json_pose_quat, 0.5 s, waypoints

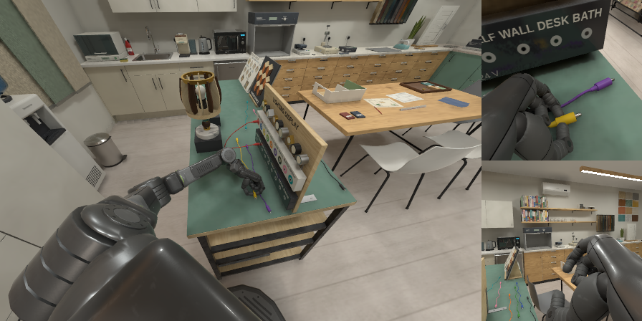R 384 -333 452, 38 79 -49, 78 1 62, 15, tips 17 25 107, 17 68 108, 6 43 75, -10 40 66, -22 39 60. L 431 231 -3, -34 -37 -87, -73 68 0, 0, tips 17 -36 106, 18 -57 108, 7 -43 67, -10 -40 59, -21 -40 54. Base. Head 35 44. Camera 59 46 608, 59 41 -69, 57 -82 0
{"right": {"position": [0.384, -0.333, 0.452], "rotation": [0.085, -0.496, -0.705, -0.499], "gripper": 0.015, "thumb": [0.017, 0.025, 0.107], "index": [0.017, 0.068, 0.108], "middle": [0.006, 0.043, 0.075], "ring": [-0.010, 0.040, 0.066], "little": [-0.022, 0.039, 0.060]}, "left": {"position": [0.431, 0.231, -0.003], "rotation": [0.238, 0.384, -0.886, 0.103], "gripper": 0.000, "thumb": [0.017, -0.036, 0.106], "index": [0.018, -0.057, 0.108], "middle": [0.007, -0.043, 0.067], "ring": [-0.010, -0.040, 0.059], "little": [-0.021, -0.040, 0.054]}, "base": [0.000, 0.000, 0.000], "head": [0.608, 0.761]}

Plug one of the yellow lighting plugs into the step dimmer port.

{"right": {"position": [0.385, -0.332, 0.452], "rotation": [0.084, -0.497, -0.706, -0.498], "index": [0.017, 0.069, 0.108], "middle": [0.006, 0.044, 0.075], "ring": [-0.010, 0.040, 0.067], "little": [-0.021, 0.039, 0.059]}, "left": {"position": [0.414, 0.240, 0.034], "rotation": [0.239, 0.385, -0.886, 0.102], "thumb": [0.021, -0.059, 0.090], "index": [0.024, -0.034, 0.091], "middle": [0.007, -0.044, 0.064], "ring": [-0.010, -0.042, 0.056], "little": [-0.022, -0.042, 0.051]}, "base": [0.000, 0.000, -0.001], "head": [0.607, 0.759]}
